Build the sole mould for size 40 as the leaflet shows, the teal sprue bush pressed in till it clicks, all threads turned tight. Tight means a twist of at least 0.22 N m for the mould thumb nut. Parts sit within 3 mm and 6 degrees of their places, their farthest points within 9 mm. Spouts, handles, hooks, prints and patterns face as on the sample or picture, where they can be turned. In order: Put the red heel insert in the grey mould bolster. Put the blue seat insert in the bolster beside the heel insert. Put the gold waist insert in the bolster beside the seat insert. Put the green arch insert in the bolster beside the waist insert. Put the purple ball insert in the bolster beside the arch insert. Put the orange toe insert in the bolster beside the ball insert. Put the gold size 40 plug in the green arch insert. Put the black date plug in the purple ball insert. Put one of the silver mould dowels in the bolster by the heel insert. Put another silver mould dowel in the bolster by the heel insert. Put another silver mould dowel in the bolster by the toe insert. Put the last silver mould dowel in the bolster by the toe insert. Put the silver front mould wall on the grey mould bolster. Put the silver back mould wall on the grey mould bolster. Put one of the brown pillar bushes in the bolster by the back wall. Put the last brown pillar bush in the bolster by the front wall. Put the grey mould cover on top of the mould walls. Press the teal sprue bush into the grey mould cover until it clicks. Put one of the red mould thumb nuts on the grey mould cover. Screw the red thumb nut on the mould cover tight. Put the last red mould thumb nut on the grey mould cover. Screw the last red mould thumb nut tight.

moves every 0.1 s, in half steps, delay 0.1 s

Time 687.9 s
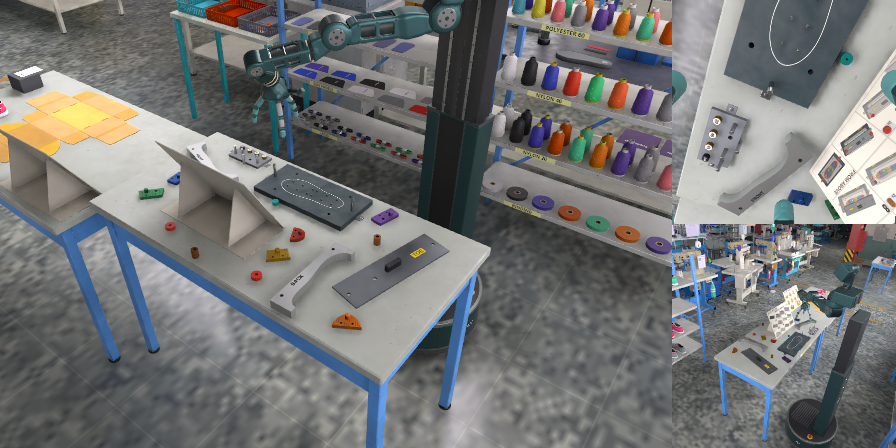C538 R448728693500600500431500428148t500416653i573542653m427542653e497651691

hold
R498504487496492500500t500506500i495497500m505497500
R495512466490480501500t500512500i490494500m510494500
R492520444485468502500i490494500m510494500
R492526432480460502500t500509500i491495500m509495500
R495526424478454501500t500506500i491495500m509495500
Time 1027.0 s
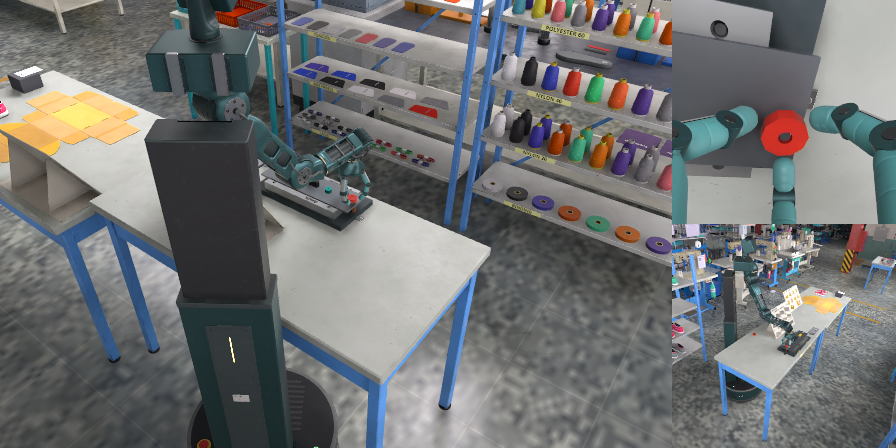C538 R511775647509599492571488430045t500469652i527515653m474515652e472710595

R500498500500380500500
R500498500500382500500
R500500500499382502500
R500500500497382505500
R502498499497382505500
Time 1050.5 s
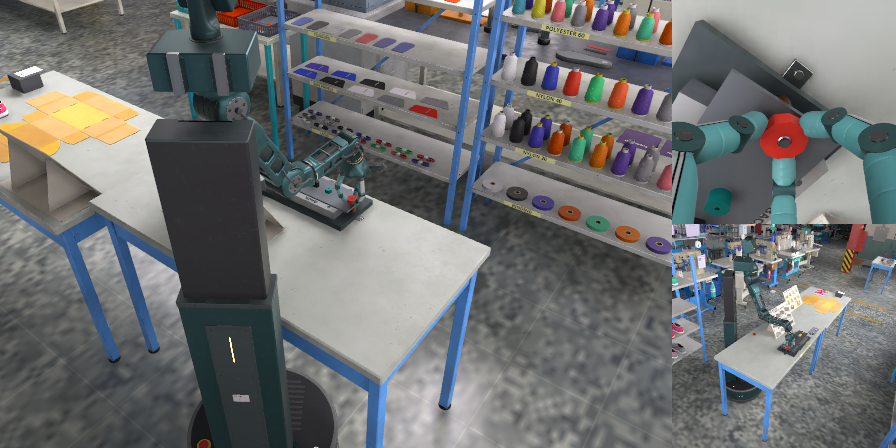C538 R512777647493599490450488414028t500477652i519511652m481511652e462718589

R500498500499500498500i473483482m527482481
Ri473483482m527482481
Rt500518492i479487488m521486488
Rt500506498i493495497m508495497
R500498500498496501500t500499500i501500500m499500500
R498498501498484501500t500499500
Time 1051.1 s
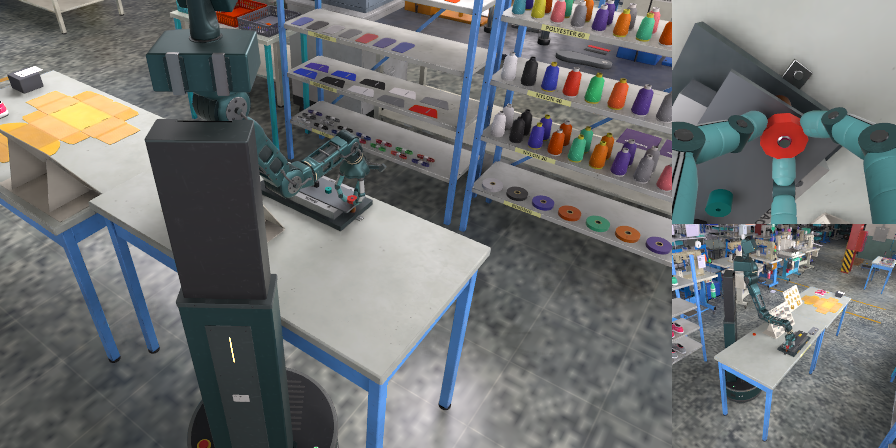C538 R512777647494599490451488414031t500476653i521512652m480512653e462718589

R498498501500468500500t500499500i501501500m499501500
R499496498500446500500t500498499i501501499m498501499
R499496498500424500500t500495499i504502499m495503499
R498496499500402500500t500495500i504503500m495503500
R498496501500388500500
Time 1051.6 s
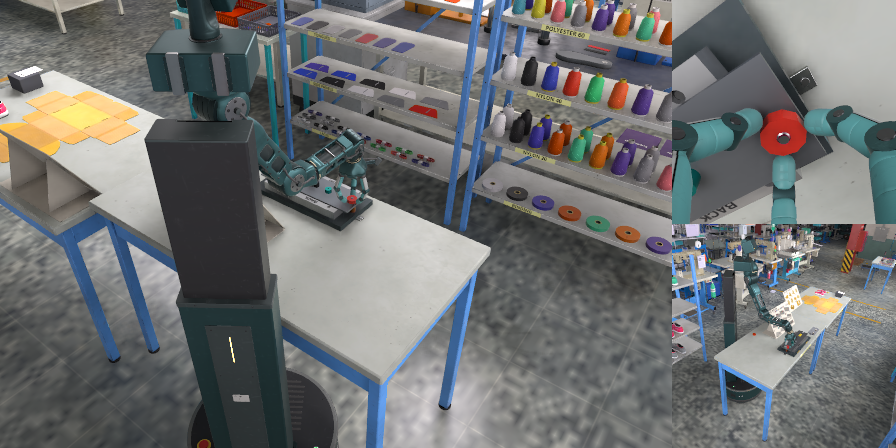C538 R511776647500599488505488401041t500471652i525514652m475514652e465716590

R500498500500384500500t500499501
R500500500500382500500
R500500500500380500500
R500498500500380500500
R499500498501382502500
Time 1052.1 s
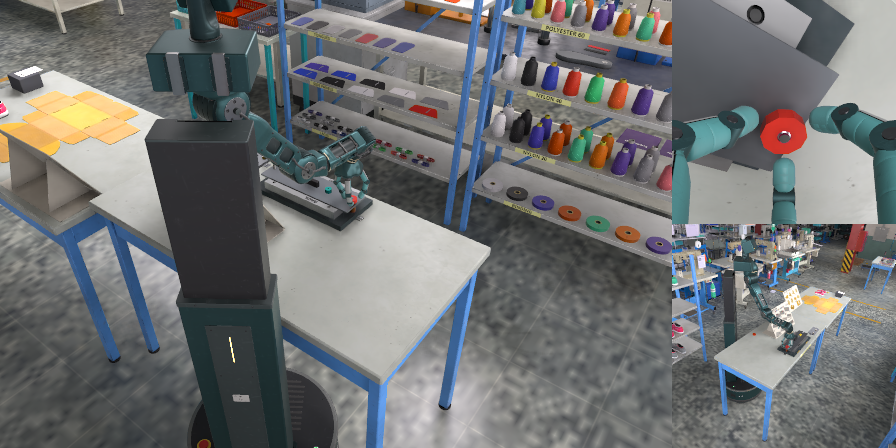C538 R511776647512599494589487457044t500470653i526515652m474515652e473708597

R499500498501382502500
R500498500501382502500
R500498500499382502500
R502500499499382502500
R500500500498380501500
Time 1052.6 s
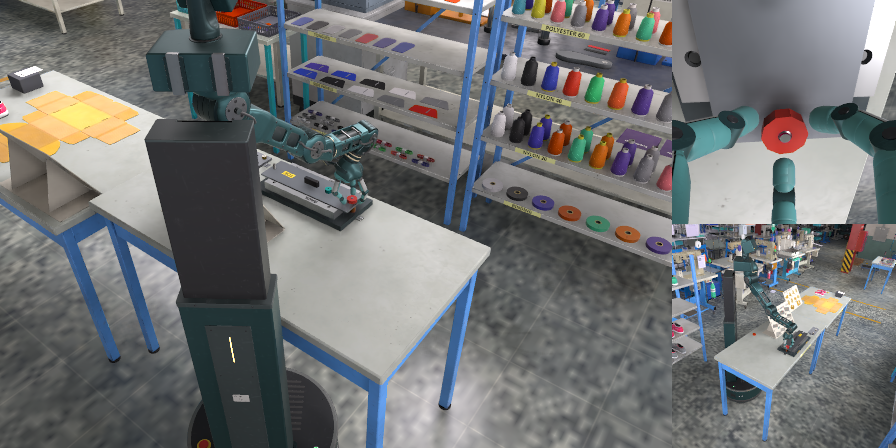C538 R512776647509599507581489558044t500470653i526515652m474515652e478698606

R500498500502380499500
R498498501504380499500
R499500498502382499500
R500500500499382498500
R502500501499382498500
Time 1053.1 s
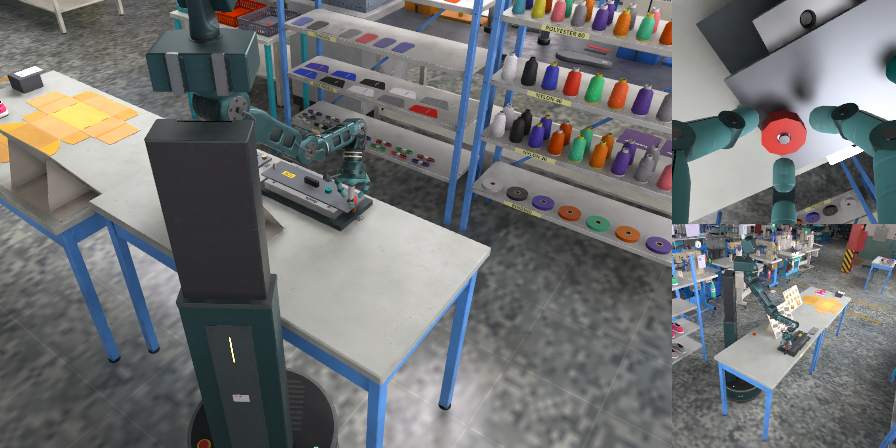C538 R512775647498599513487487598044t500470653i526515652m474515652e471703606

R501502502500380500500
R500500500500380500500
R500500500500382500500
R498500501502382499500
R498500501502382499500
